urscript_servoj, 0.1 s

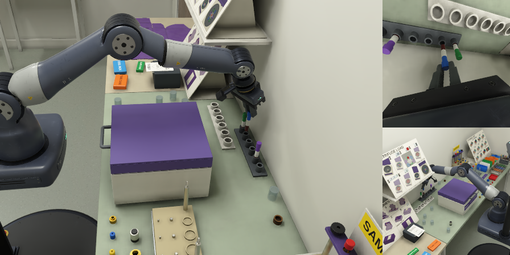R joints -1 67 32 12 60 -32, 791 55 125, 35 19 -92, -47 88 0, 15. Torso joints 494. Base. Camera 400 -862 792, 16 78 -61, 99 -16 6
servoj([-0.0179, 1.1756, 0.5644, 0.2175, 1.0402, -0.5505])
rq_move(221)
set_torso([0.494])
set_base([0.000, 0.000, 0.0000])

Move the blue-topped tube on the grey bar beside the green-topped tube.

servoj([-0.0175, 1.1779, 0.5670, 0.2198, 1.0337, -0.5521])
rq_move(233)
set_base([0.000, 0.000, 0.0002])
